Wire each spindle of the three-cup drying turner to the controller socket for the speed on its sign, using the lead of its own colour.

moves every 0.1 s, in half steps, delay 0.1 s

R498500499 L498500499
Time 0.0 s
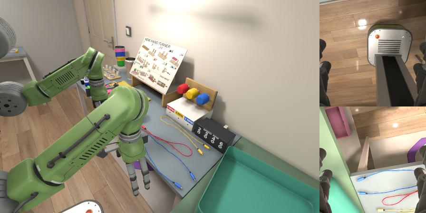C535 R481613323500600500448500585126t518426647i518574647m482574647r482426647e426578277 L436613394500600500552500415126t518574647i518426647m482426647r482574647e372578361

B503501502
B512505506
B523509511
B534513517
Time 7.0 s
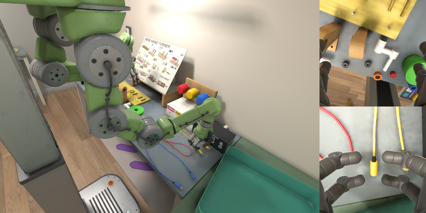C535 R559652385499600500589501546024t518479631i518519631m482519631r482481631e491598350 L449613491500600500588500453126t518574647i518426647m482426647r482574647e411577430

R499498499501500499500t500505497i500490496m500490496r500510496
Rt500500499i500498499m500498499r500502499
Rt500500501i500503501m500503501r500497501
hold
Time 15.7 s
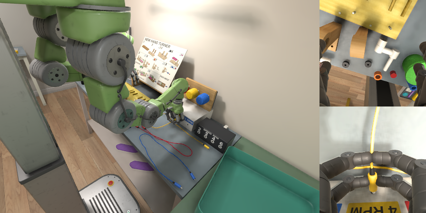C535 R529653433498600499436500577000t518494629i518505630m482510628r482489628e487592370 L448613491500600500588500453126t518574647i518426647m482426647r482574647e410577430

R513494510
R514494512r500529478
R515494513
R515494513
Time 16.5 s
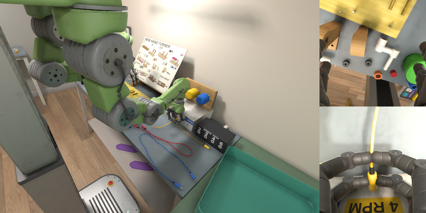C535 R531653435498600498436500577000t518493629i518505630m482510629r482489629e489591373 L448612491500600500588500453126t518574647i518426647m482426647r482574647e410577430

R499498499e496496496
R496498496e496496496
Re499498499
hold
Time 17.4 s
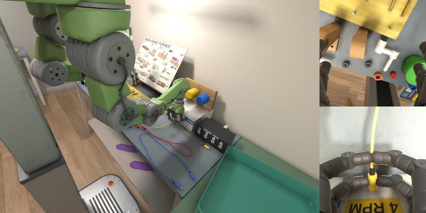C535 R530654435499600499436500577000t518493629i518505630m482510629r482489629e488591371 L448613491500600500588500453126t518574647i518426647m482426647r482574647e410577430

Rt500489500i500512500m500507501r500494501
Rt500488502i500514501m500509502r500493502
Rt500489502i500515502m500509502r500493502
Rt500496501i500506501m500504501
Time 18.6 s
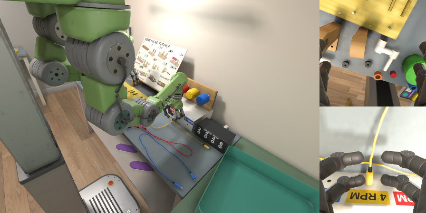C535 R525644431499600498425501566021t518482631i518519631m482519630r482481631e485589368 L448613491500600500588500453126t518574647i518426647m482426647r482574647e410577430

R454492475496464499500
R454494478496464499500
R454498478496464499500
R452498480497464500500
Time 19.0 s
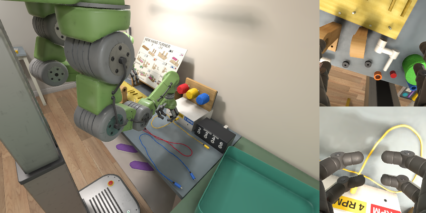C535 R516643426502600495410504543021t518482631i518519631m482519630r482481631e479590362 L448613491500600500588500453126t518574647i518426647m482426647r482574647e410577430

R451498484499464499500
R452498485497464497500
R452500485497464497500
R452500488499464499500
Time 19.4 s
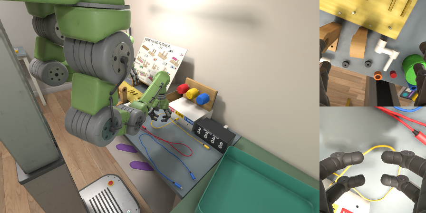C535 R505643423505600494402506516021t518482631i518519631m482519630r482481631e473590356 L448613491500600500588500453126t518574647i518426647m482426647r482574647e410577430

R452500491499464499500
R451502489497464497500
R451502489497464497500
R451504492499464499500
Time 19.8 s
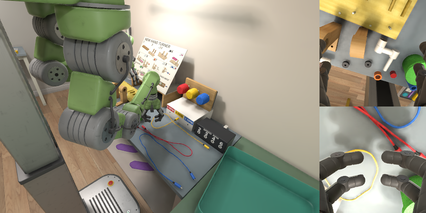C535 R495643421509599495401509489021t518482631i518519631m482519630r482481631e469591351 L448613491500600500588500453126t518574647i518426647m482426647r482574647e410577430

R452506494500464497500
R453508492500464497500
R453514492501464499500
R456522492501464499500
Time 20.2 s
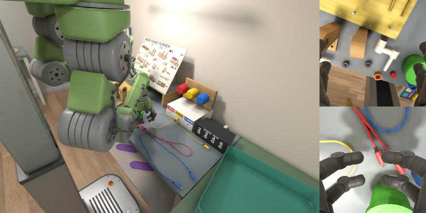C535 R485645420513599498408511462021t518482631i518519631m482519630r482481631e466591346 L448613491500600500588500453126t518574647i518426647m482426647r482574647e410577430

R462528495500464497500
R468532495500466497500
R475526497501474499500
R483518497501482499500
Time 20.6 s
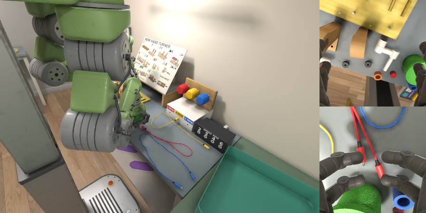C535 R477651419515599501421512440021t518482631i518519631m482519630r482481631e465593342 L448613491500600500588500453126t518574647i518426647m482426647r482574647e410577430

R492510497500490500500
hold
hold
hold
R499508499
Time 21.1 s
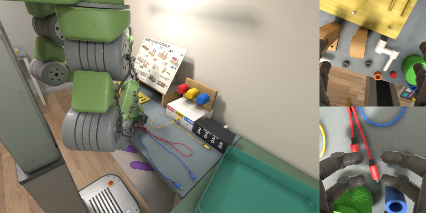C535 R475653419515599502425512435021t518482631i518519631m482519630r482481631e465594341 L448613491500600500588500453126t518574647i518426647m482426647r482574647e410577430

R500520497
R500526497501502499500
R500526497
R497522497
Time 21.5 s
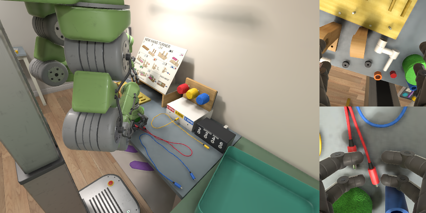C535 R475657419515599502425513435021t518482631i518519631m482519630r482481631e465595340 L448613491500600500588500453126t518574647i518426647m482426647r482574647e410577430

R499516499
R500508497
hold
Re500490503
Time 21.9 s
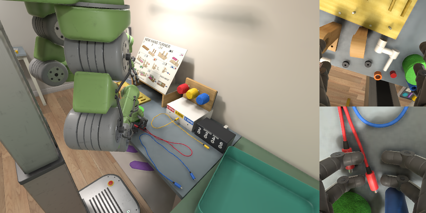C535 R475660419515599503425513435021t518482630i518519631m482518630r482481631e465596340 L448613491500600500588500453126t518574647i518426647m482426647r482574647e410577430

Rt500502500i500497500m500499501r500503500
Rt500504500i500495500m500496501r500505500
Ri500495500r500505500
Rt500503501i500495500m500496501r500505500
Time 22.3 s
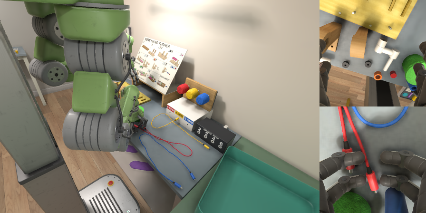C535 R475660419515599503425513435017t518484630i518517631m482516630r482483631e465596340 L448613491500600500588500453126t518574647i518426647m482426647r482574647e410577430

Rt500503501i500495500m500496501r500505500
Ri500495500m500496501r500502500
Rt500503500i500495500m500501501r500500499
Rt500504500i500495500
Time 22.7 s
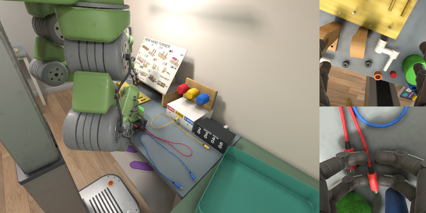C535 R475660419515599503425514435007t518488631i518511631m482513630r482487631e465596340 L448613491500600500588500453126t518574647i518426647m482426647r482574647e410577430

Rt500504500i500495500
Rt500504500i500495500
Rt500504500i500495500
Rt500504500i500495500
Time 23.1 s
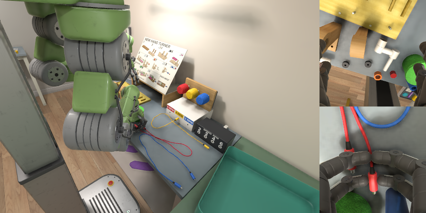C535 R475660419515599503425513436000t518492631i518505631m482513630r482486630e465596340 L448613491500600500588500453126t518574647i518426647m482426647r482574647e410577430

R500502497t500505499i500495499
R500496497t500508493i500486490m500488494r500512494
R499488496t500516486i500475478m500477484r500523484
R500476497t500522480i500468468m500470476r500530476
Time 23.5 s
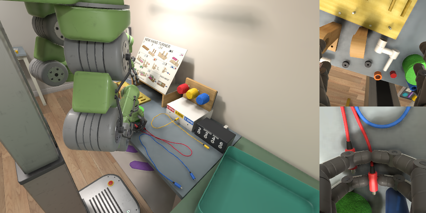C535 R475659419515599503425513435000t518493632i518505633m482512630r482488630e465596340 L448613491500600500588500453126t518574647i518426647m482426647r482574647e410577430

R500470497
R499470499
R499476499
R499486499
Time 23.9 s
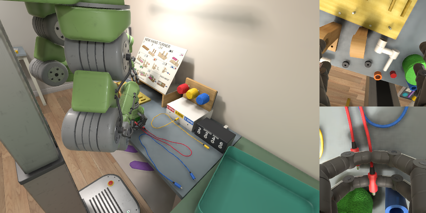C535 R475654419515599503425513436000t518493632i518504632m482511629r482489629e465594340 L448613491500600500588500453126t518574647i518426647m482426647r482574647e410577430

hold
hold
hold
hold
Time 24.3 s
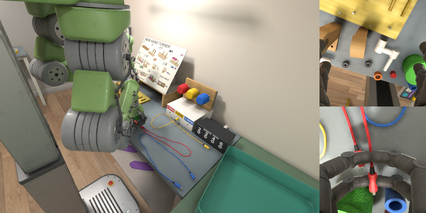C535 R475652419515599502425513435000t518493632i518504632m482511629r482489629e465594340 L448613491500600500588500453126t518574647i518426647m482426647r482574647e410577430

R503486497499510501500
R504470496499520501500
R509458497499528501500t500522480m500472478
R511454500499534501500
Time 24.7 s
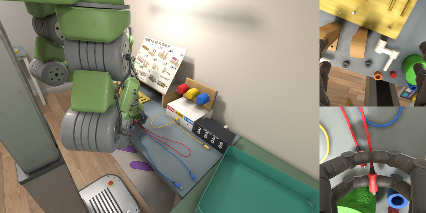C535 R475649419515599501420512441000t518493632i518504632m482511629r482489629e465593341 L448613491500600500588500453126t518574647i518426647m482426647r482574647e410577430

R520456506499538504500
R527462510499540504500
R534472517497540503500
R538484522499538501500
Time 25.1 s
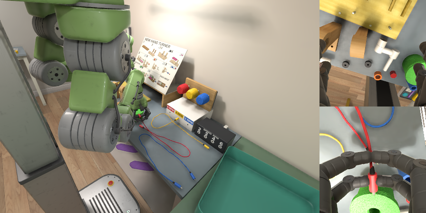C535 R480640420512599496407510465000t518493632i518504632m482511629r482489629e465589346 L448613491500600500588500453126t518574647i518426647m482426647r482574647e410577430

R541490525499538501500
R541496525499538501500
R541498525500538503500
R541500525500538503500
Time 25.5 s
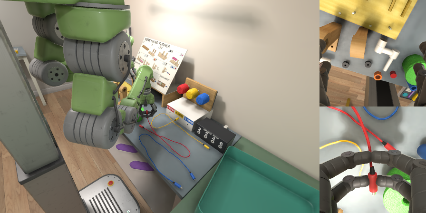C535 R488638425508599492401508494000t518493632i518504632m482511629r482489629e468588356 L448613491500600500588500453126t518574647i518426647m482426647r482574647e410577430

R541504525500538503500e522490537 Le501502501
R541504525501538501500
R541506525503538503500
R541508525503540503500
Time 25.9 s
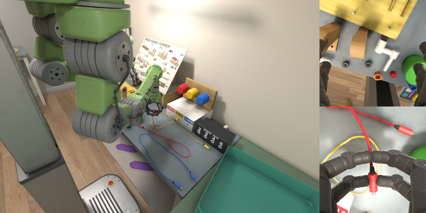C535 R497639431503599489403505523000t518493632i518504632m482511629r482489629e473586364 L448613491500600500588500453126t518574647i518426647m482426647r482574647e410577430

R539510526501540501500
R538514527501538501500
R535522527503538503500
R531528526503538503500t500521481m500471478
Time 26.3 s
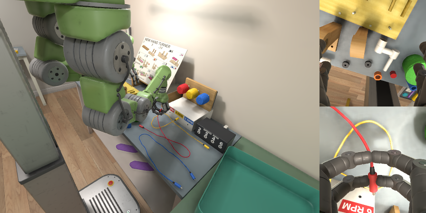C535 R506642437498599490414503550000t519494631i518504632m482511629r482489629e479587372 L448613491500600500588500453126t518574647i518426647m482426647r482574647e410577430

R525532523504538501500
R521536522504534501500
R517536517503524500500
R514530514503514500500
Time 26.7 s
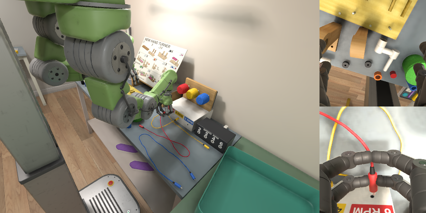C535 R512649443493599492431501572000t519494631i518504632m482511629r482489629e483588378 L448613491500600500588500453126t518574647i518426647m482426647r482574647e410577430

R507516507
hold
R500498497
hold
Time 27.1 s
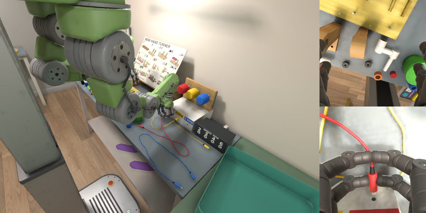C535 R514653446492600494436500577000t519494631i518504632m482511629r482489629e485589380 L448613491500600500588500453126t518574647i518426647m482426647r482574647e410577430

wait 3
R500498497
hold
hold
R504498501
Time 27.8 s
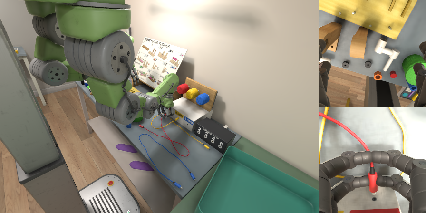C535 R514653445493600494436500577000t519494631i518504632m482511629r482489629e485589379 L448613491500600500588500453126t518574647i518426647m482426647r482574647e410577430

R510498507
R511498509
R508500506
R508498506
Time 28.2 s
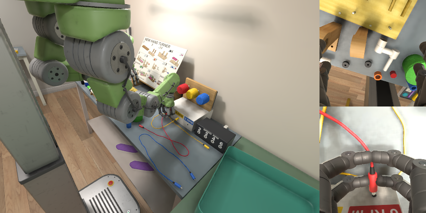C535 R515653447492600494436500576000t519494631i518504632m482511629r482489629e486588381 L448613491500600500588500453126t518574647i518426647m482426647r482574647e410577430

R510494507
R514494509
R515494510
R518492513
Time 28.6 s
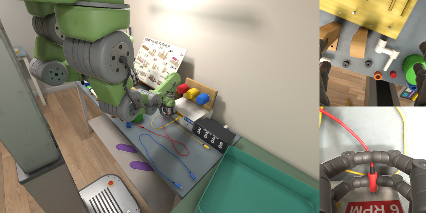C535 R517653448492599493436500577000t519494631i518504632m482511629r482489629e488587383 L448613491500600500588500453126t518574647i518426647m482426647r482574647e410577430

R520492514
R518492513
R517492512
R511494506
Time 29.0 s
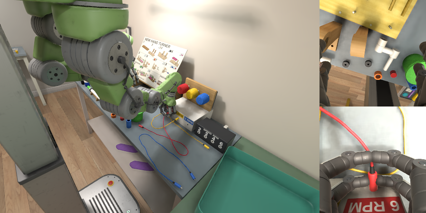C535 R518653449492599493436500577000t519494631i518504632m482511629r482489629e489585385 L448612491500600500588500453126t518574647i518426647m482426647r482574647e410577430

R504498501
R500498497
R497500494
R497500494
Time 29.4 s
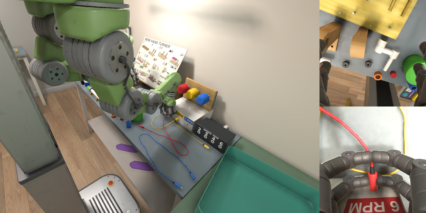C535 R517653449493600494436500576000t519494631i518504632m482511629r482489629e488586384 L448613491500600500588500453126t518574647i518426647m482426647r482574647e410577430

hold
hold
Rt499519484i500471473m500474480r500527480
Rt500507492i500486486m500486490r500515490
Rt500493498i500507496m500502499r500499499
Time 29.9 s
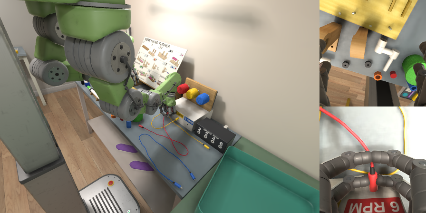C535 R517653449493600494436500576000t518494631i518504632m482511629r482489629e488587383 L448613492500600500588500453126t518574647i518426647m482426647r482574647e410577430

Rt500488500i500515499m500508501r500493501
Rt500487502i500517501m500508502r500491501
Rt500493502i500510502m500507502r500492502
Rt500499501m500502501r500497501
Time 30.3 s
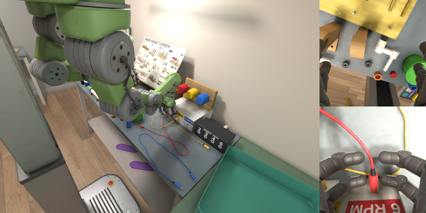C535 R517653448492600494436500577020t518481630i518517630m482518630r482482630e488587383 L448613491500600500588500453126t518574647i518426647m482426647r482574647e410577430

Rt500501500
R497486497r500501500
R494464494500498500500
R490458487500488500500
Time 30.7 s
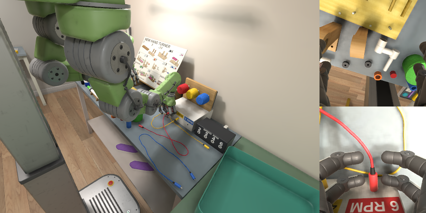C535 R517651448493600494436500576021t518482630i518519630m482519631r482481631e487587383 L448613491500600500588500453126t518574647i518426647m482426647r482574647e410577430

R483468480500476500500
R479482476501466499500
R478488474501462499500
R476492473500462500500
